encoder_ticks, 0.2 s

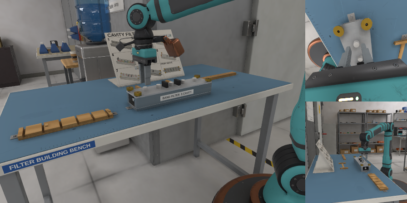R joints -61 -4 109 0 76 131, 327 478 98, 0 0 -100, 94 34 0, 29. Camera -412 554 295, 93 -13 -36, -15 -99 -4
1354,2001,3283,2047,2908,3540,29

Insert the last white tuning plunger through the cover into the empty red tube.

1355,1975,3250,2047,2968,3539,29
